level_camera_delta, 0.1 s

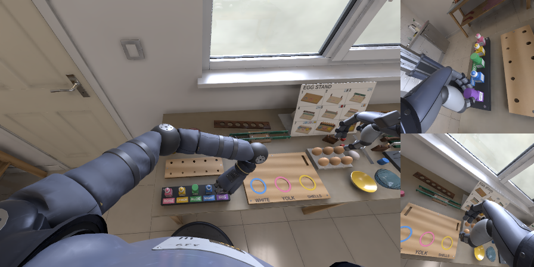R 436 363 251, 0 100 0, 16 0 99, 29, tips 15 25 124, 23 69 125, 6 69 125, -10 40 66, -22 39 59. L 98 633 203, 0 100 0, 82 0 57, 19, tips 16 -28 124, 24 -62 125, 6 -63 125, -10 -43 56, -22 -42 51. Base. Head 9 53. Camera 1505, 0 79 61, 100 0 0

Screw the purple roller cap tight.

R500500500500500500499t500500500i500500500m500500500r500500500l500500500 L501498499500500500499t500501500i500499500m500499500r500500500l500500500 B500500500
